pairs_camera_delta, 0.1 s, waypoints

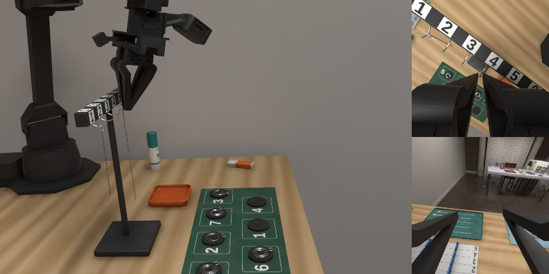R -237 76 -39, 95 30 4, -1 17 -99, 66. L -115 -53 590, -14 96 23, -45 -27 85, 7. Camera 1157, -7 -95 -30

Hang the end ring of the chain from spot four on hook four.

R: position x=+0 y=+1 z=+0 rotation rx=+0.3 ry=+0.1 rz=+0.2 | L: position x=+0 y=-1 z=+0 rotation rx=-0.3 ry=-0.3 rz=-0.7 grip=-5
